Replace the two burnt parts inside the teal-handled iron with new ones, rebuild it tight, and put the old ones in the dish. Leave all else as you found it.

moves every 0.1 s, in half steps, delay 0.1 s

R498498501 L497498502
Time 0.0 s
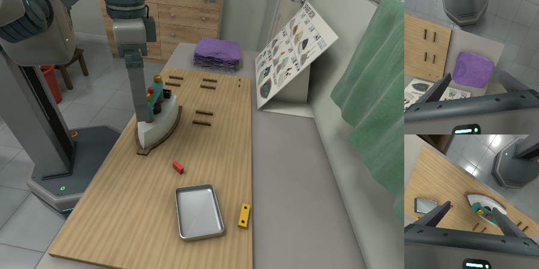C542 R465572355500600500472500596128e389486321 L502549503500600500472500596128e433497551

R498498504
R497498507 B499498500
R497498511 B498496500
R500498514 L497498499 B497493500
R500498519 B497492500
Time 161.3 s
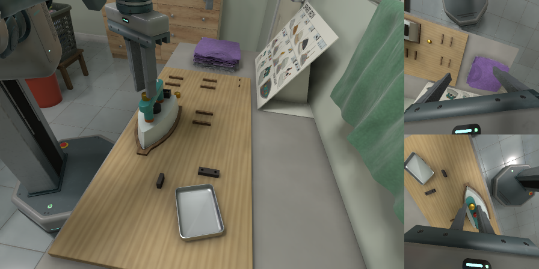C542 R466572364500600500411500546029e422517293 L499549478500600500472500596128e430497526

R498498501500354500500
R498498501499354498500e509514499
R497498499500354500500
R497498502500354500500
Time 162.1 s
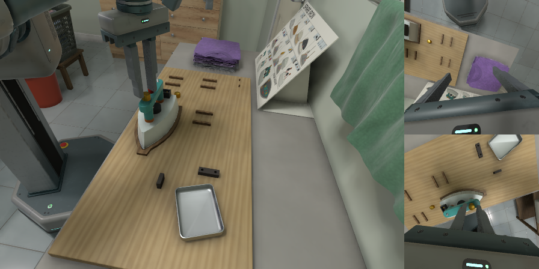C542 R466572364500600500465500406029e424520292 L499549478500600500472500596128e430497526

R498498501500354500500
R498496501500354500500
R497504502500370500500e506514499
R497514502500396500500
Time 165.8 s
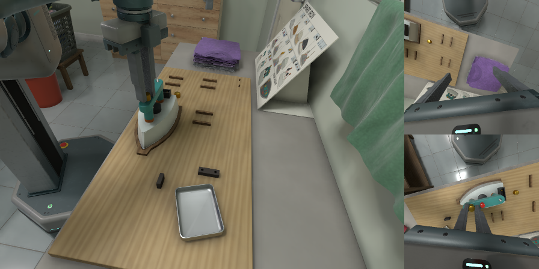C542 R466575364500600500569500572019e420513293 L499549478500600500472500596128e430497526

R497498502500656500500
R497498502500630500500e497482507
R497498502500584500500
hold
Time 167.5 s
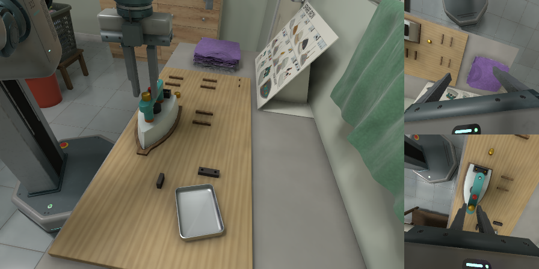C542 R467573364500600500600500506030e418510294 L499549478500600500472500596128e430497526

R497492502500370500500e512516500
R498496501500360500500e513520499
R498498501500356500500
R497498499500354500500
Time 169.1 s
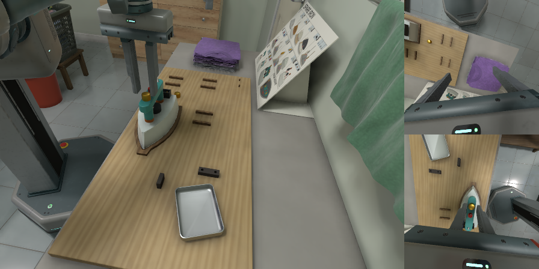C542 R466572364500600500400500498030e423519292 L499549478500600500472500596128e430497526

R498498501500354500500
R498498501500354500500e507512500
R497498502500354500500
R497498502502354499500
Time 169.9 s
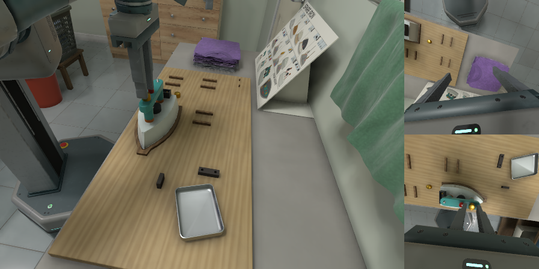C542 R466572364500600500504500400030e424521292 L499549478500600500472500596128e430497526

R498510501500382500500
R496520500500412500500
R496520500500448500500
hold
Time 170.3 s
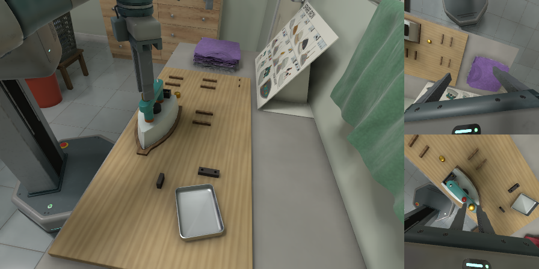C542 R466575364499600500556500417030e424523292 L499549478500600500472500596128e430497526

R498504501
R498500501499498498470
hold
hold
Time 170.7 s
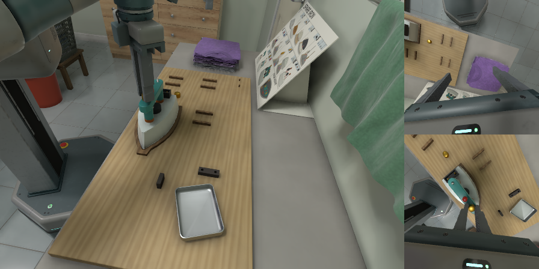C542 R466575364500600500559500419019e424523292 L499549478500600500472500596128e430497526

hold
R497498502500508500500
R497498502500548500500
R497498502500592500500e503502501
R497498502500630500500
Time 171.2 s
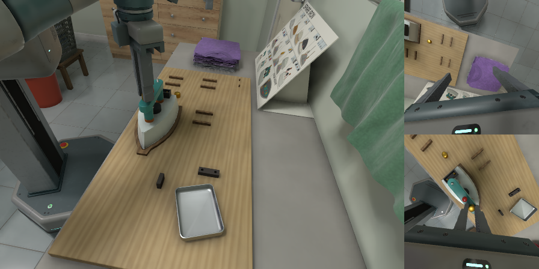C542 R466575364500600500550500413019e424523292 L499549478500600500472500596128e430497526

R497498502500646500500
R497498502500652500500
R497498502500652500500
R498498501500654500500e499492503
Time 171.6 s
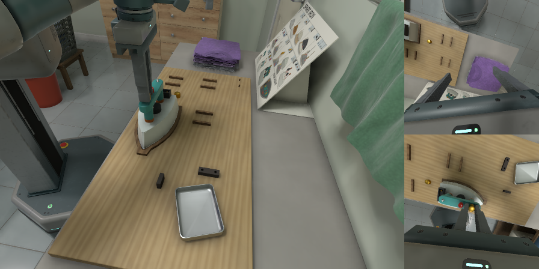C542 R466575364500600500465500406019e424522292 L499549478500600500472500596128e430497526

R498498501500654500500
R498498501500654500500
R497498502500654500500e499492503
R497498502500654500500
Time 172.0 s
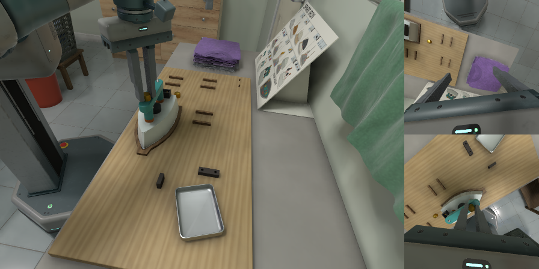C542 R466575364500600500411500454019e423521292 L499549478500600500472500596128e430497526

R497498502498654501500
R497498502500654500500e500490504
R498498501500654500500
R498498501500654500500
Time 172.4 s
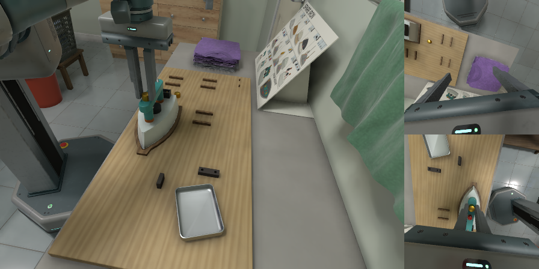C542 R466575364500600500406500535019e422520292 L499549478500600500472500596128e430497526

R498498501500654500500e499490503
R498498501500654500500
R498498501500654500500
R498498501500654500500e499490503
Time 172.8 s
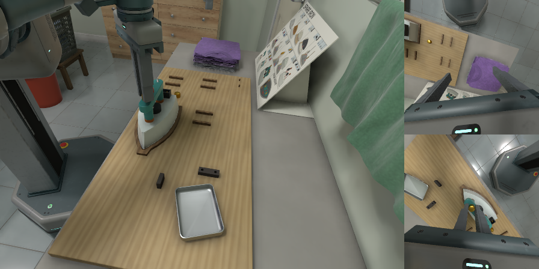C542 R466575364500600500463500593019e422518292 L499549478500600500472500596128e430497526

R498498501500654500500
R498498501500654500500
R498498501500654500500
R498498501500654500500e498486504
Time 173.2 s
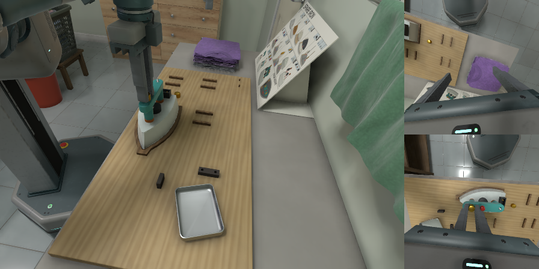C542 R466575364500600500544500590019e421516292 L499549478500600500472500596128e430497526

R498498501500656500500
R498498501500656500500
R498498501500648500500e496482505
R497498502500608500500
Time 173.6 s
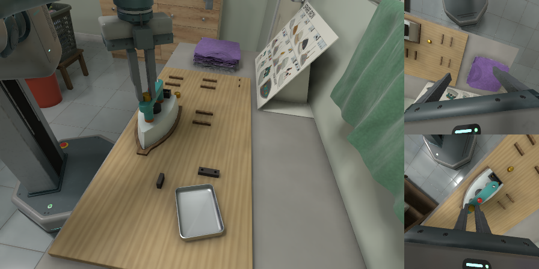C542 R466576364500600500596500527019e420513293 L499549478500600500472500596128e430497526

hold
hold
hold
R498498501500502500500
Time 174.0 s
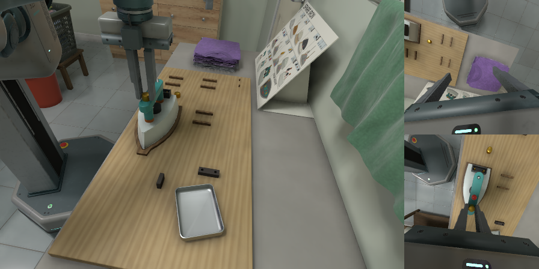C542 R466576364500600500600500491019e419512293 L499549478500600500472500596128e430497526

hold
hold
R498498501500500500511
hold
hold
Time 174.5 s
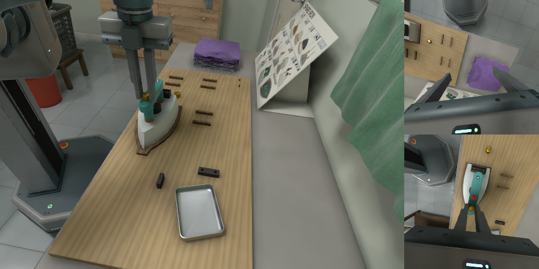C542 R467576364500600500600500491030e419512293 L499549478500600500472500596128e430497526

hold
R497490502500492500500
R497478502500476500500
R497472502500448500500
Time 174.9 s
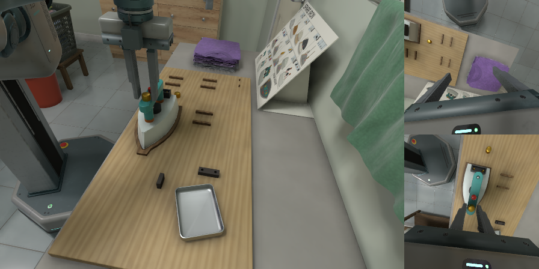C542 R467575364500600500600500492030e419512293 L499549478500600500472500596128e430497526

R497478502500412500500
R498488501500382500500e510512501
R498496501500364500500e512518500
R497498499500356500500
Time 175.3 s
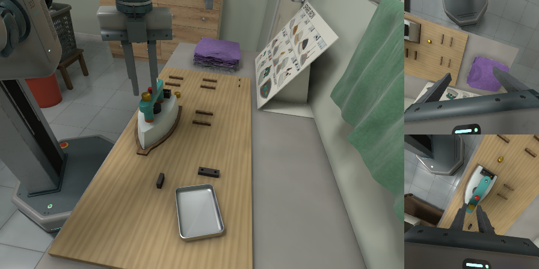C542 R466572364500600500592500538030e420513293 L499549478500600500472500596128e430497526

R498498501499354498500
R497496502499354498500e512516500
R497498502500354500500
R498498501500354500500
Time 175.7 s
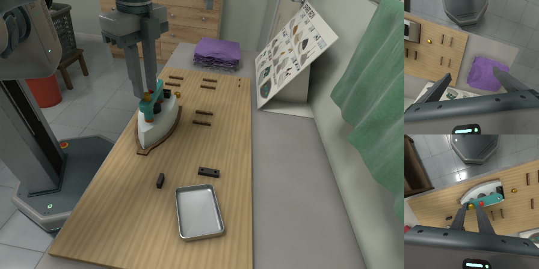C542 R466572364500600500538500592030e421515293 L499549478500600500472500596128e430497526

R498498501500354500500
R498498501500354500500
R497498502500354500500e510512501
R496498500500354500500
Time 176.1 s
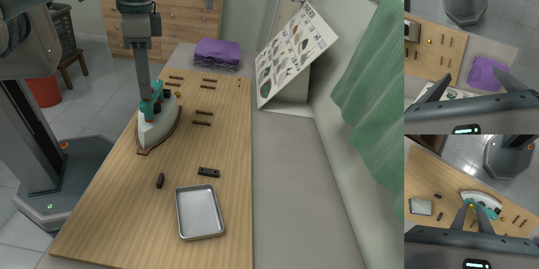C542 R466572364500600500452500588030e422517292 L499549478500600500472500596128e430497526

R498498501500356500500
R497498499499356498500
R498498501499354498500e508512502
R497496502500354500500
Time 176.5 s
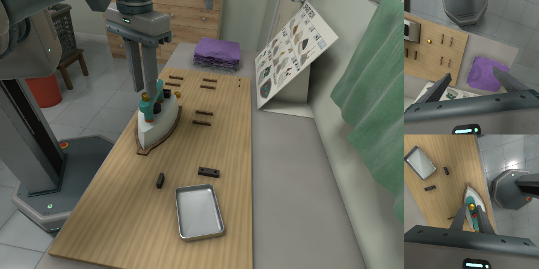C542 R467572364500600500407500537030e423519292 L499549478500600500472500596128e430497526

R497496502500354500500
R497498502500354500500
R498498501500354500500e507510500
R498498501500354500500
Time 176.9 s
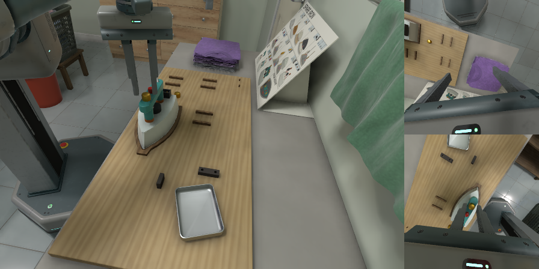C542 R466572364500600500408500460030e423520292 L499549478500600500472500596128e430497526

R498498501500354500500
R498498501500354500500
R497498502500354500500e507512500
R497498502500354500500
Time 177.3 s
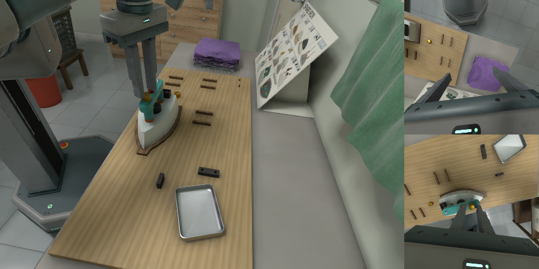C542 R467572364500600500464500407030e424521292 L499549478500600500472500596128e430497526

R497498502500354500500
R497504499500370500500
R498514501500398500500
R498520501500432500470
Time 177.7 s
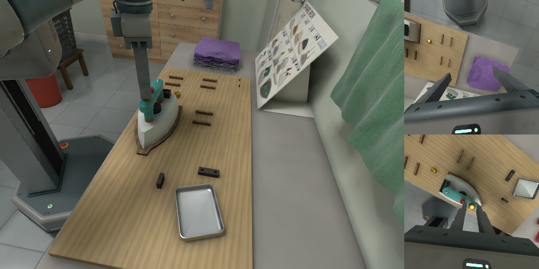C542 R466573364500600500538500408030e425523292 L499549478500600500472500596128e430497526

hold
R497508502500484500500
hold
R497508502500524500500
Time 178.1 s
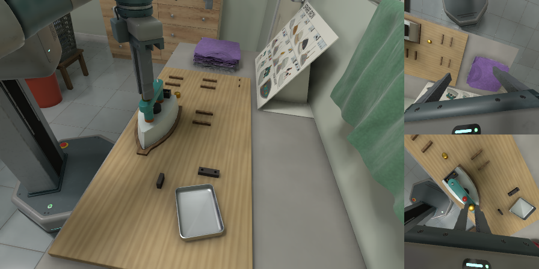C542 R467574364500600499558499418019e425523292 L499549478500600500472500596128e430497526

R497510502500570500500e501506497
R497510502500612500500e501506497
R497510502500640500500
R497512502503652501500
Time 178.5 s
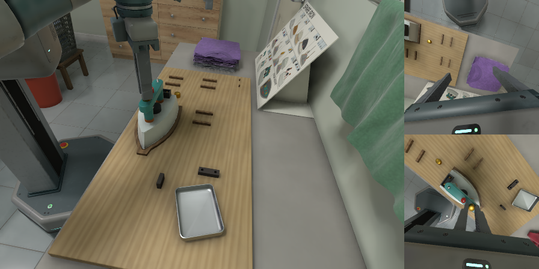C542 R467574364500600499526499403019e425523292 L499549478500600500472500596128e430497526

R497512502503656501500
R497514502500656500500e499500498
R497514502500656500500
R497514502500656500500
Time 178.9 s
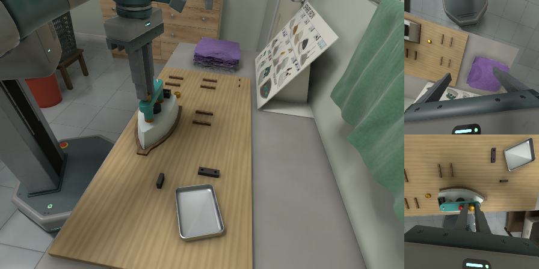C542 R467574364501600500447500415019e424522292 L499549478500600500472500596128e430497526

R497514502501656502500
R497514502501656502500e500500500
R497514502501656502500
R497514502501656502500
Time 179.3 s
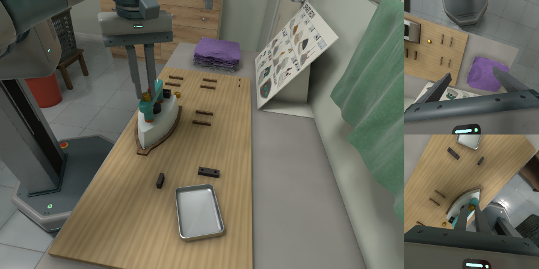C542 R466574363501600500400501493019e423521292 L499549478500600500472500596128e430497526

R497514502501658502500
R497514502500658500500e498494501
R497514502500658500500e501498502
R498514501500656500500
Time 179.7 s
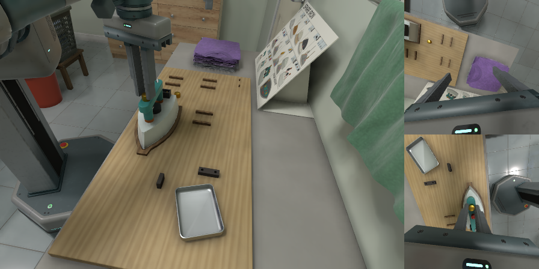C542 R466574364501600500421501562019e423520292 L499549478500600500472500596128e430497526

R498512501501656502500
R498512501500656500500
R498512501500656500500e498494501
R498512501500656500500
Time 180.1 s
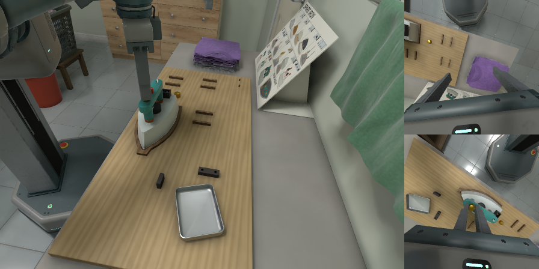C542 R466574364500600500492500600019e422518292 L499549478500600500472500596128e430497526

R498512501500658500500
R498512501500658500500
R498512501500658500500e498492501
R498514501500658500500e498494501
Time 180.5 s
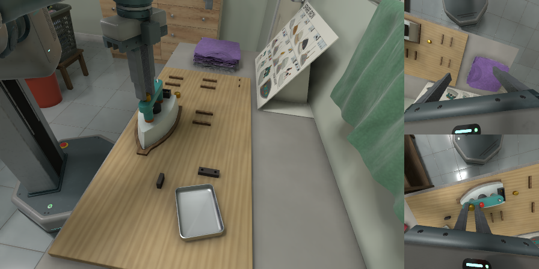C542 R466574364500600500568500573019e421516293 L499549478500600500472500596128e430497526

R498514501500660500500e498494501
R500514500500634500500
R497514499500590500500
hold
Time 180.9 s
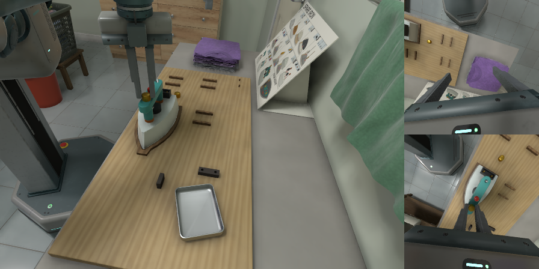C542 R466575364500600500600500500020e420514293 L499549478500600500472500596128e430497526

R497508499500520500500
hold
hold
R497508499500504500510
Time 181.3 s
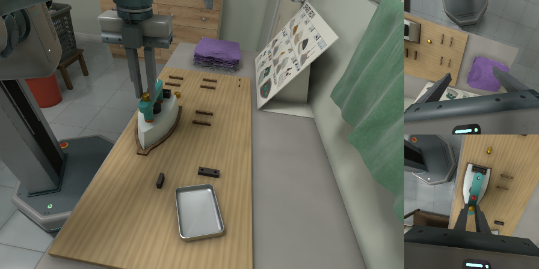C542 R466575364500600500600500492020e420514293 L499549478500600500472500596128e430497526

hold
hold
hold
R498490504
